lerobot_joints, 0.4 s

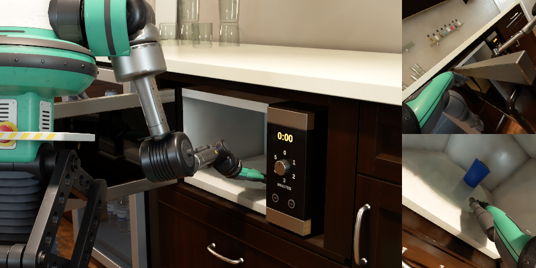R joints 5 14 11 88 -19 -46 51, 483 -450 -19, 12 -11 -99, 70 -70 17, 29, tips 55 104 74, 26 142 99, 3 154 102, -18 145 97, -40 123 85. L joints 26 32 -15 109 88 -67 -56, 486 74 234, 12 -47 -87, -19 85 -49, 96, tips 15 12 123, 21 -106 124, 4 -106 125, -13 -107 122, -28 -104 102. Torso joints 149. Camera -982 -502 536, 96 13 -23, 12 -99 -2
{"right_j1.pos": 4.9, "right_j2.pos": 13.9, "right_j3.pos": 10.8, "right_j4.pos": 88.4, "right_j5.pos": -18.9, "right_j6.pos": -45.6, "right_j7.pos": 50.6, "right_grip.pos": 30, "right_thumb_x.pos": 55.0, "right_thumb_y.pos": 103.6, "right_thumb_z.pos": 74.4, "right_index_x.pos": 26.1, "right_index_y.pos": 142.0, "right_index_z.pos": 99.0, "right_middle_x.pos": 3.3, "right_middle_y.pos": 153.6, "right_middle_z.pos": 101.6, "right_ring_x.pos": -17.6, "right_ring_y.pos": 144.9, "right_ring_z.pos": 97.5, "right_little_x.pos": -39.6, "right_little_y.pos": 123.1, "right_little_z.pos": 85.3, "left_j1.pos": 25.8, "left_j2.pos": 32.0, "left_j3.pos": -15.1, "left_j4.pos": 108.7, "left_j5.pos": 88.2, "left_j6.pos": -67.0, "left_j7.pos": -56.2, "left_grip.pos": 100, "left_thumb_x.pos": 15.1, "left_thumb_y.pos": 12.0, "left_thumb_z.pos": 123.1, "left_index_x.pos": 21.1, "left_index_y.pos": -105.7, "left_index_z.pos": 124.2, "left_middle_x.pos": 4.0, "left_middle_y.pos": -106.2, "left_middle_z.pos": 125.3, "left_ring_x.pos": -12.5, "left_ring_y.pos": -106.9, "left_ring_z.pos": 121.5, "left_little_x.pos": -28.1, "left_little_y.pos": -104.4, "left_little_z.pos": 102.2, "t1.pos": 148.8}

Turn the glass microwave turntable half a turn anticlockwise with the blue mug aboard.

{"right_j1.pos": 16.7, "right_j2.pos": 15.4, "right_j3.pos": 12.4, "right_j4.pos": 74.9, "right_j5.pos": -20.2, "right_j6.pos": -46.6, "right_j7.pos": 52.2, "right_grip.pos": 30, "right_thumb_x.pos": 55.6, "right_thumb_y.pos": 103.9, "right_thumb_z.pos": 74.8, "right_index_x.pos": 27.1, "right_index_y.pos": 144.5, "right_index_z.pos": 94.0, "right_middle_x.pos": 4.7, "right_middle_y.pos": 150.2, "right_middle_z.pos": 106.2, "right_ring_x.pos": -17.5, "right_ring_y.pos": 144.8, "right_ring_z.pos": 97.7, "right_little_x.pos": -39.5, "right_little_y.pos": 123.1, "right_little_z.pos": 85.4, "left_j1.pos": 25.9, "left_j2.pos": 31.9, "left_j3.pos": -15.2, "left_j4.pos": 108.6, "left_j5.pos": 88.2, "left_j6.pos": -67.0, "left_j7.pos": -56.1, "left_grip.pos": 100, "left_thumb_x.pos": 15.1, "left_thumb_y.pos": 12.0, "left_thumb_z.pos": 123.1, "left_index_x.pos": 21.1, "left_index_y.pos": -105.6, "left_index_z.pos": 124.2, "left_middle_x.pos": 4.0, "left_middle_y.pos": -106.2, "left_middle_z.pos": 125.3, "left_ring_x.pos": -12.6, "left_ring_y.pos": -106.9, "left_ring_z.pos": 121.5, "left_little_x.pos": -28.2, "left_little_y.pos": -104.4, "left_little_z.pos": 102.2, "t1.pos": 148.6}
